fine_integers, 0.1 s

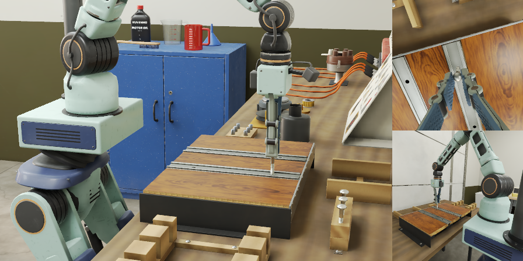R 497 -75 134, 0 0 -100, 1 -100 0, 16. Base. Camera 712 -1355 521, -28 92 -26, 96 29 0
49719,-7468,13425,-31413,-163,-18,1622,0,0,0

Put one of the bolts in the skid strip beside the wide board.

49723,-7486,13142,-31417,-158,-37,30,-4,-2,0
